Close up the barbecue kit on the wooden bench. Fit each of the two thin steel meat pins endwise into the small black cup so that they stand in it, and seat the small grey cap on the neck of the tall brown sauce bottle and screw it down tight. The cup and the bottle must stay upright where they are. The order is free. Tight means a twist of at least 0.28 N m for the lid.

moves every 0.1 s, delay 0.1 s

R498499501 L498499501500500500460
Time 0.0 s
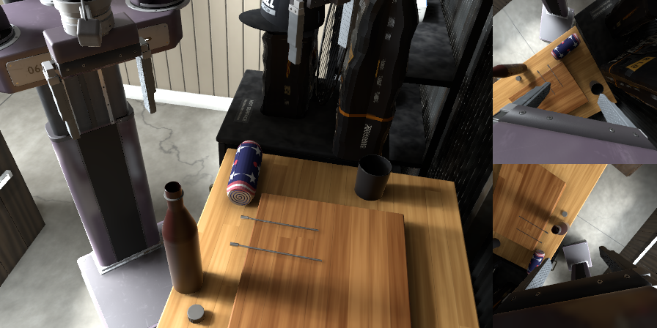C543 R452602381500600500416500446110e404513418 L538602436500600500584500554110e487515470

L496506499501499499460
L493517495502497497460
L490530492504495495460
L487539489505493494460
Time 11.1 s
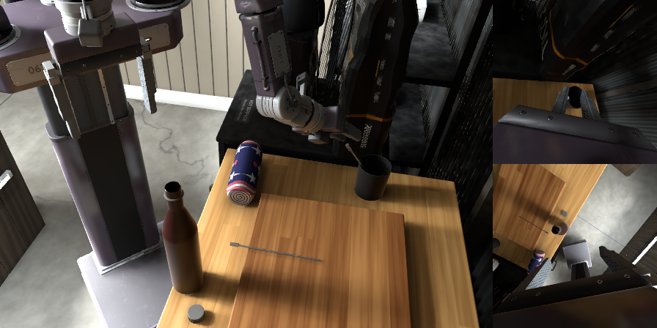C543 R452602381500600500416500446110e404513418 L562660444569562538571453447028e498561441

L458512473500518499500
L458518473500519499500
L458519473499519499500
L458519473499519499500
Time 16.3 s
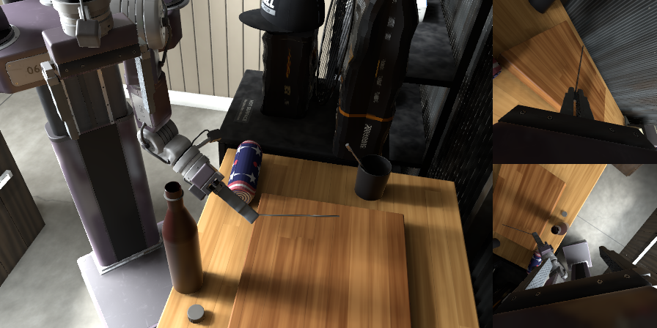C543 R452602380500600500416500446110e404514418 L509677397576549458505431428008e456580423

L522481510488486502500
L522481510487486502500
L522481510487486502500
L522482510488486503500
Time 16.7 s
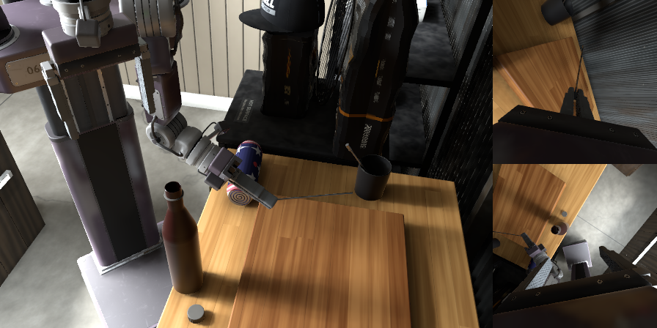C543 R452602381500600500416500446110e404513418 L519669401582545465521419445008e462575423

L522483509488486503500
L522484510487486502500
L521484510487486502500
L521484510488486502500
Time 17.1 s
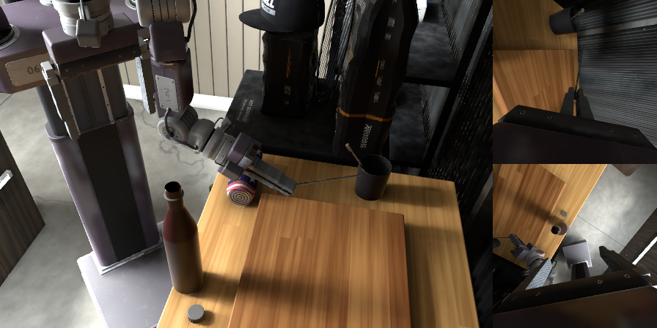C543 R452602381500600500416500446110e404513418 L528662404587543475534412467008e468570424

L521485510488486503500
L520485510487487503500
L520485510487487503500
L521486510488486502500
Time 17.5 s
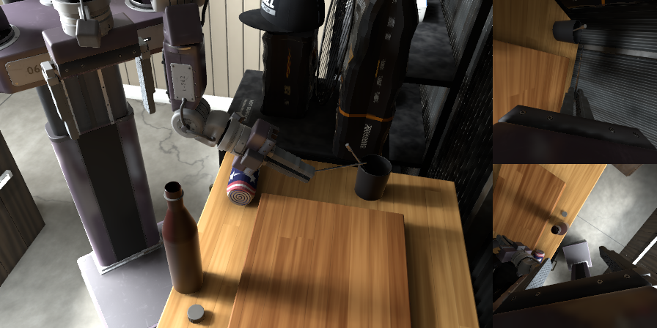C543 R452602381500600500416500446110e404513418 L538656408589543484542410491008e474564426

L521486510488486502500
L520487509488486503500
L520487509488486503500
L520487510488486502500
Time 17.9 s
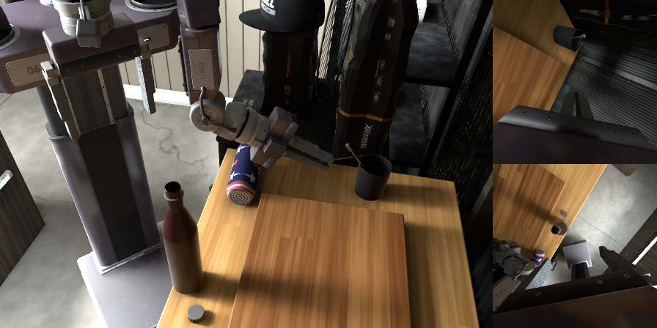C543 R452602381500600500416500446110e404513418 L547651412589545495545412517008e479559429

L520488510487487502500
L520488510487487502500
L520488510488486503500
L520488509488486503500
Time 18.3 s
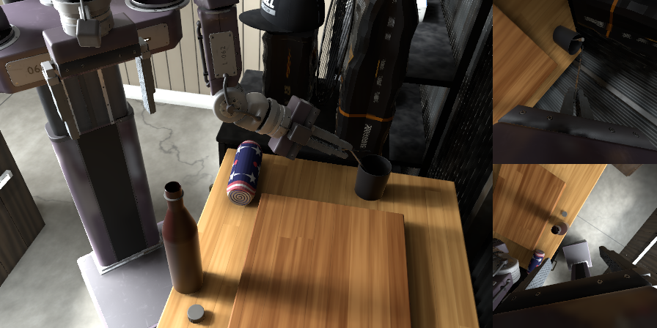C543 R452602381500600500416500446110e404513418 L556646416588548504542419542008e484554433

L520489509487487503500
L519489509487487502500
L519489510488486503500
L519489509488486503500
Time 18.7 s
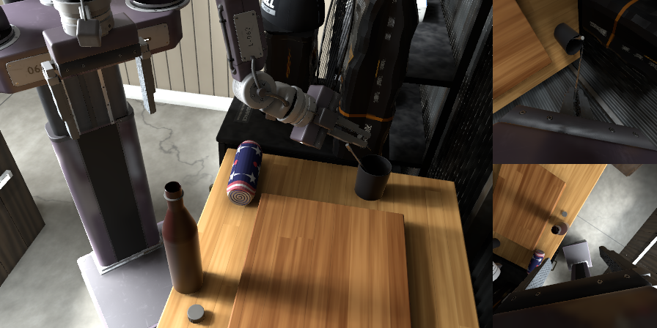C543 R452602381500600500416500446110e404513418 L565641420584553512535431564008e489550437

L519489509487487502500
L519490509487487502500
L519490509488487503500
L519490508488487503500
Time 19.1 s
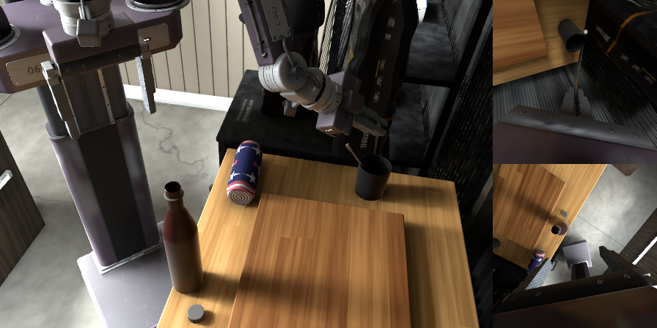C543 R452602381500600500416500446110e404513418 L574637424578560518522446581008e494547442

L517490507488487502500
L513492506491490502500
L509494505494494501500
L504496503496497500500
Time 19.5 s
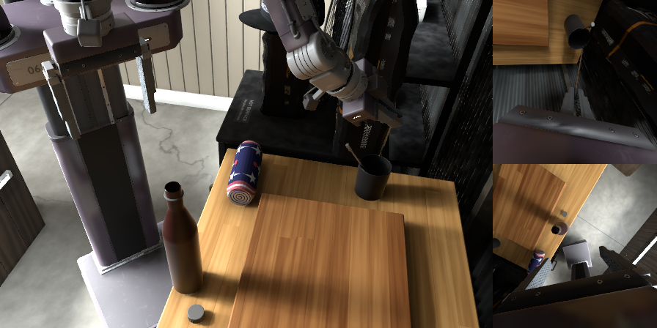C543 R452602381500600500416500446110e404513418 L581634426572566521510460591008e498547446

L500498502498498500500
hold
hold
hold
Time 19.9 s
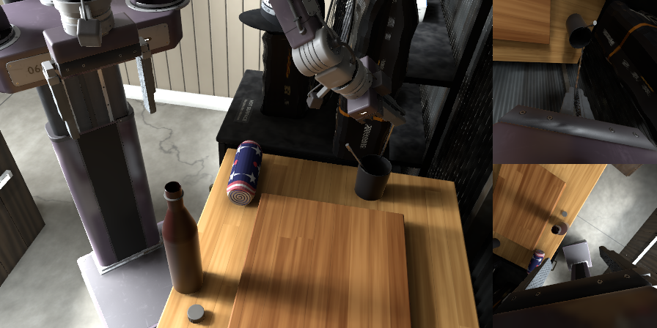C543 R452602381500600500416500446110e404513418 L582634427572566521508462592008e499547447

hold
L498499500
hold
hold
L498498501
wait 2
L499509502
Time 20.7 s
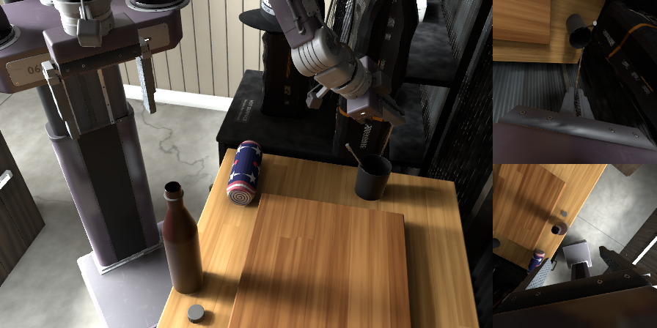C543 R452602381500600500416500446110e404513418 L582634427572566521508462592008e498547446

L499521504
L500530505
L500535505
L500537506
